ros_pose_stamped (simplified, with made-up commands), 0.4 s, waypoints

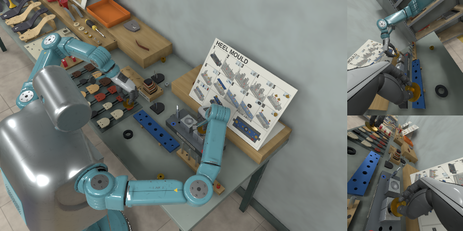R 614 -201 129, 0 0 -100, 50 86 -1, 8, tips 15 34 124, 24 56 125, 6 57 125. L 442 85 178, 0 0 -100, -50 87 0, 7, tips 14 -33 124, 25 -55 126, 6 -53 125. Base. Camera 2 -719 1176, 41 48 -78, 75 -66 -1
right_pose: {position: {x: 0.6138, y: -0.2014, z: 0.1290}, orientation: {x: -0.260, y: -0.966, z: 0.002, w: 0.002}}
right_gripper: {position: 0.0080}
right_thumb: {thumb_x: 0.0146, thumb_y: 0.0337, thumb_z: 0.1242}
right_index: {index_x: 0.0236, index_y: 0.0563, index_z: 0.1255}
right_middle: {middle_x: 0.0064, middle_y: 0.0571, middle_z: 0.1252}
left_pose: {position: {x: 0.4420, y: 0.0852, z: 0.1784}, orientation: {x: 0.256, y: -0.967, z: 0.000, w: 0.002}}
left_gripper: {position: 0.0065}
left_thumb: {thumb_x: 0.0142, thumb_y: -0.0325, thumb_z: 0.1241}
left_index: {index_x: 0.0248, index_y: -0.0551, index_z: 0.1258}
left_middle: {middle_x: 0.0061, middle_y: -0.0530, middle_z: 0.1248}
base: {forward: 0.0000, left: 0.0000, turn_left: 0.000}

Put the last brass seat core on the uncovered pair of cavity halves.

right_pose: {position: {x: 0.6138, y: -0.1999, z: 0.1160}, orientation: {x: -0.265, y: -0.964, z: 0.003, w: 0.001}}
right_gripper: {position: 0.0000}
right_thumb: {thumb_x: 0.0152, thumb_y: 0.0442, thumb_z: 0.1213}
right_index: {index_x: 0.0224, index_y: 0.0506, index_z: 0.1235}
right_middle: {middle_x: 0.0061, middle_y: 0.0518, middle_z: 0.1229}
left_pose: {position: {x: 0.4419, y: 0.0848, z: 0.1784}, orientation: {x: 0.257, y: -0.966, z: -0.001, w: 0.001}}
left_gripper: {position: 0.0000}
left_thumb: {thumb_x: 0.0164, thumb_y: -0.0439, thumb_z: 0.1210}
left_index: {index_x: 0.0225, index_y: -0.0480, index_z: 0.1237}
left_middle: {middle_x: 0.0059, middle_y: -0.0489, middle_z: 0.1229}
base: {forward: 0.0002, left: 0.0006, turn_left: 0.000}
